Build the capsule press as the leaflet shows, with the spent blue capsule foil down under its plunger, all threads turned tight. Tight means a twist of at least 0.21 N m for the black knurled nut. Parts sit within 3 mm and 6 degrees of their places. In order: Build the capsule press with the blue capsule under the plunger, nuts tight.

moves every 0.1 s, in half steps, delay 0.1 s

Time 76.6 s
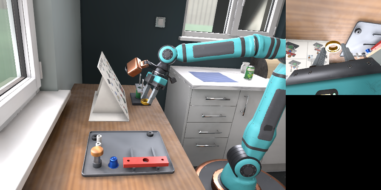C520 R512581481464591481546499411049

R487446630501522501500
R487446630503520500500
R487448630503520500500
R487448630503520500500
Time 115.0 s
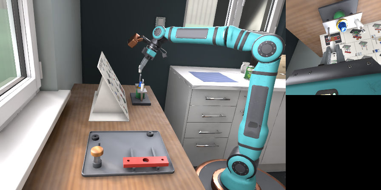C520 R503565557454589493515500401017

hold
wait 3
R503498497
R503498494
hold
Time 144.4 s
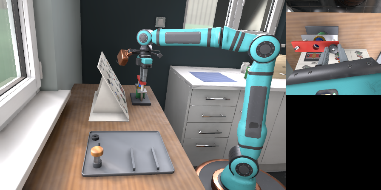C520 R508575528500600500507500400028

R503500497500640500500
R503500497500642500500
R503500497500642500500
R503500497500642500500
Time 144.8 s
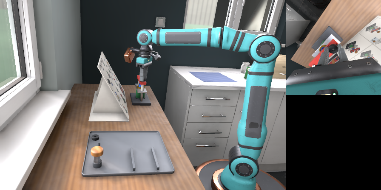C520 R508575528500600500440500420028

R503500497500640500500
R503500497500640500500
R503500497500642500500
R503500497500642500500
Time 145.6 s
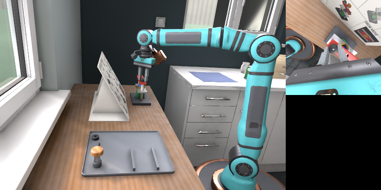C520 R508575528500600500425500566028

R503500497500640500500
R503500497500640500500
R503500497500634500510
R503500497500596500509
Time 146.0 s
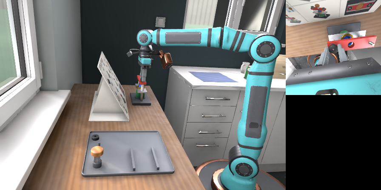C520 R508575528500600500505500600038

R504500499500552500500
R503498500
R503498500500498500500
R501498499500454500500
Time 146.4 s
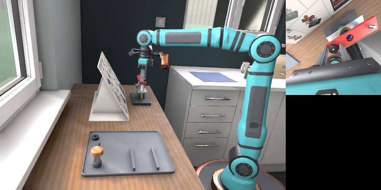C520 R508576528500600500517499599037

R501496499500410500500
R501496499500376500500
R501496499500362500500
R503498497500358500500
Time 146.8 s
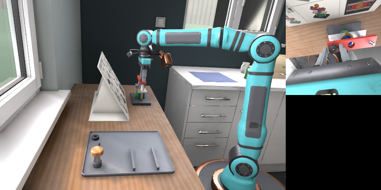C520 R508576528500600500449500586037

R503498497500358500500
R504496499500358500500
R503496500501360501500
R501496499501360501500
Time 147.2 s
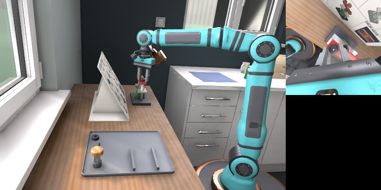C520 R508575528500600500405500531037

R503498497501358501500
R503498497500358500500
R503496497500358500500
R501496499500358500500
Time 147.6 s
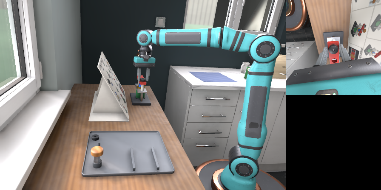C520 R508575528501600500413500450037

R501496499500358503500
R503498500500358503500
R504496499499360501500
R504496499500360500500
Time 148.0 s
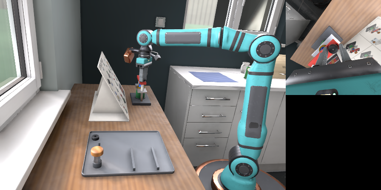C520 R508575528500600500479500402037

R501496499500360500500
R501498499500358500500
R501498499499358501500
R501498499499358501500
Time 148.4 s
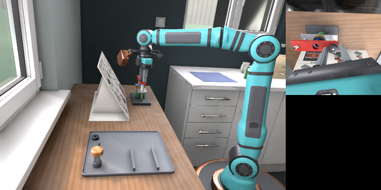C520 R508575528500600500566500425037

R503496500500358500500
R504496499500358500500
R503496497500358500500
R501496499499360499500
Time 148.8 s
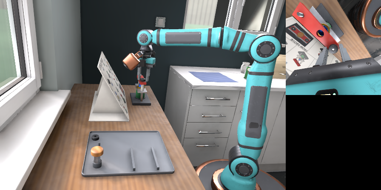C520 R508575528500600500599500488037

R501498499500360500500
R501498499500358500500
R503498497500366500500
R501496499501404499500
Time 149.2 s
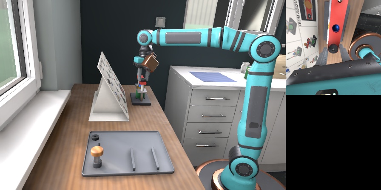C520 R508575528500600500571500571037

hold
R501496499501482499500
R504498499500496500463
hold
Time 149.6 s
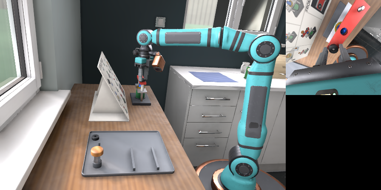C520 R508575528500600500560500580028

hold
hold
R503498497500508500500
R503498497500546500500
R503498497500592500500
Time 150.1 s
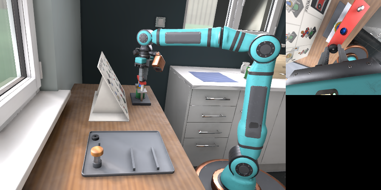C520 R508575528500600500565500576028

R503498497500624500500
R503498497500638500500
R503498497500642500500
R503498497500642500500
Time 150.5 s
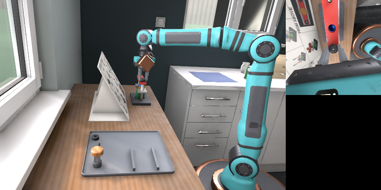C520 R508575528500600500599500510028

R503498497500642500500
R503498497500644500500
R503498497500644500500
R503498497500644500500
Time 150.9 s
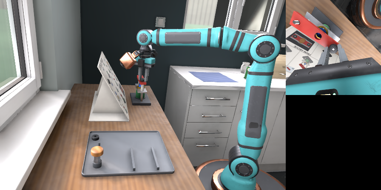C520 R508575528500600500567500426028

R503498497500642500500
R503498497500642500500
R503498497500644500500
R503498497500644500500
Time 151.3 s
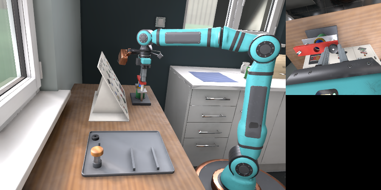C520 R508575528500600500501500400028

R503498497500644500500
R503498497500642500500
R503498497500642500500
R503498497500644500500
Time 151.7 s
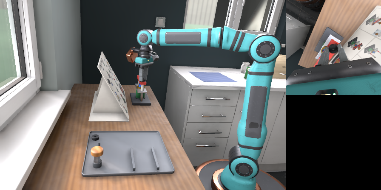C520 R508575528500600500427500432028

R503498497500644500500
R503498497500644500500
R503498497500642500500
R503498497500642500500
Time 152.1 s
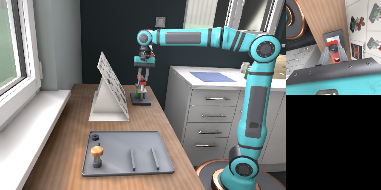C520 R508575528500600500400500509028

R503498497500642500500
R503498497500644500500
R503498497500644500500
R503498497500642500500
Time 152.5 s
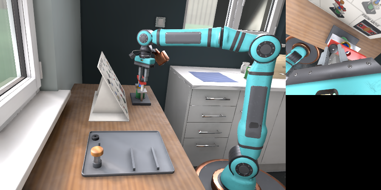C520 R508575528500600500440500580028

R503498497500642500500
R503498497500634500500
R503498497500596500500
hold
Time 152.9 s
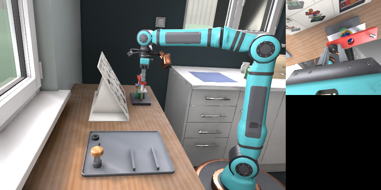C520 R508575528500600500515500599028

R503498497500518500500
hold
hold
hold
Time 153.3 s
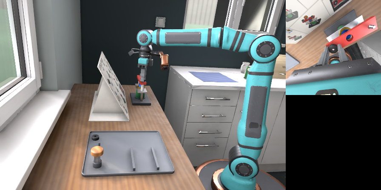C520 R508575528500600500519500598028

R503498497500500500510
hold
hold
hold
R503498500500474500500
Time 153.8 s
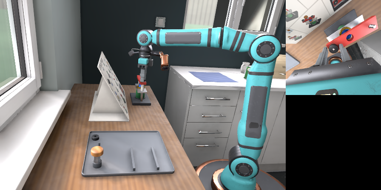C520 R508575528500600500519500598038

R503496500500430500500
R501496499500390500500
R501496499500368500500
R501498499500360500500
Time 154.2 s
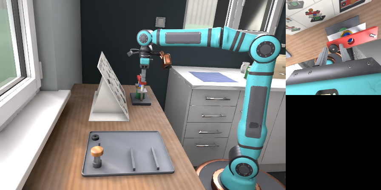C520 R508575528500600500468500595038

R501498499500358500500
R503498497500358500500
R503498497501360501500
R503498497501360501500
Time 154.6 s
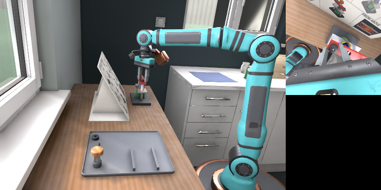C520 R508575528500600500413501550038

R503496500501358501500
R503496500501358501500
R501496499500358500500
R503498497500358500500
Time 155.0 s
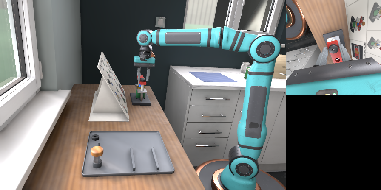C520 R508575528500600500409500459038

R503498497500358500500
R504498499499358501500
R503496500499360501500
R501496499499360501500
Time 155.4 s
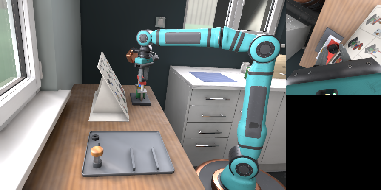C520 R508575528501600500469500405038

R501498499499360501500
R501498499499358501500
R503498500500358500500
R501496499500358500500
